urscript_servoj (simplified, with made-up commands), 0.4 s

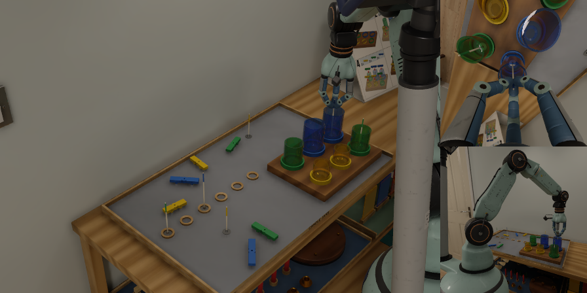R joints 35 22 98 7 53 -39, 394 -286 146, 0 0 -100, 100 0 0, 0, tips 0 -9 146, 8 3 147, -5 3 147. Torso joints 246. Base. Camera -315 882 948, 57 -58 -58, -72 -70 -1
servoj([0.6194, 0.3755, 1.7190, 0.1155, 0.9163, -0.6829])
rq_move(255)
set_thumb([0.000, -0.009, 0.146])
set_index([0.008, 0.003, 0.147])
set_middle([-0.005, 0.003, 0.147])
set_torso([0.246])
set_base([0.000, 0.000, 0.0000])

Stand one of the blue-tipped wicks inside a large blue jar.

servoj([0.6197, 0.3745, 1.7195, 0.1154, 0.9157, -0.6832])
rq_move(243)
set_thumb([0.000, -0.013, 0.147])
set_index([0.012, 0.005, 0.147])
set_middle([-0.009, 0.005, 0.147])
set_base([0.000, 0.000, -0.0001])
